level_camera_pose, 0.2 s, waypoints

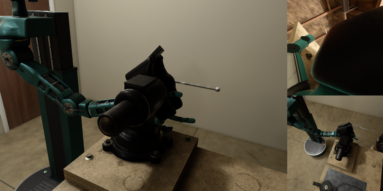R 142 347 671, 64 -32 -70, -72 -57 -39, 126, tips 0 -70 152, 59 34 153, -66 38 152. Camera 1372, 1 38 92, 100 -3 0
R536587418564468430428443461126t500500500i500500500m500500500

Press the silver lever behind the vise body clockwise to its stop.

R535587418564471429429442459111m527485498
